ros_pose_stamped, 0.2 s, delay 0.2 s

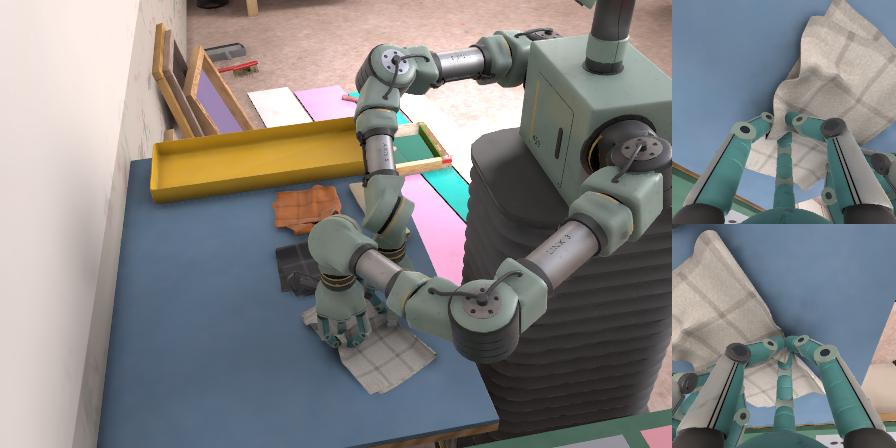R 434 142 22, 0 1 -100, -83 56 1, 2, tips 0 -8 146, 6 5 147, -9 7 146. L 530 187 20, 0 0 -100, -8 -100 0, 3, tips 0 10 146, 4 -4 147, -11 -6 144. Base. Camera 609 1028 961, -8 -78 -62, -99 14 -5
right_pose: {position: {x: 0.4345, y: 0.1415, z: 0.0218}, orientation: {x: -0.469, y: 0.883, z: 0.004, w: 0.001}}
right_gripper: {position: 0.0019}
right_thumb: {thumb_x: 0.0000, thumb_y: -0.0079, thumb_z: 0.1464}
right_index: {index_x: 0.0061, index_y: 0.0045, index_z: 0.1472}
right_middle: {middle_x: -0.0093, middle_y: 0.0066, middle_z: 0.1465}
left_pose: {position: {x: 0.5299, y: 0.1869, z: 0.0201}, orientation: {x: 0.999, y: -0.038, z: 0.000, w: 0.001}}
left_gripper: {position: 0.0025}
left_thumb: {thumb_x: 0.0000, thumb_y: 0.0097, thumb_z: 0.1458}
left_index: {index_x: 0.0039, index_y: -0.0035, index_z: 0.1467}
left_middle: {middle_x: -0.0114, middle_y: -0.0059, middle_z: 0.1444}
base: {forward: 0.0000, left: 0.0000, turn_left: 0.000}

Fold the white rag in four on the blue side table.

right_pose: {position: {x: 0.4335, y: 0.1407, z: 0.0525}, orientation: {x: -0.469, y: 0.883, z: 0.001, w: -0.004}}
right_gripper: {position: 0.0106}
right_thumb: {thumb_x: 0.0000, thumb_y: 0.0095, thumb_z: 0.1361}
right_index: {index_x: -0.0158, index_y: -0.0091, index_z: 0.1306}
right_middle: {middle_x: 0.0110, middle_y: -0.0059, middle_z: 0.1322}
left_pose: {position: {x: 0.5293, y: 0.1870, z: 0.0518}, orientation: {x: 0.999, y: -0.038, z: 0.001, w: 0.000}}
left_gripper: {position: 0.0035}
left_thumb: {thumb_x: 0.0000, thumb_y: -0.0043, thumb_z: 0.1377}
left_index: {index_x: -0.0164, index_y: 0.0096, index_z: 0.1312}
left_middle: {middle_x: 0.0045, middle_y: 0.0019, middle_z: 0.1345}
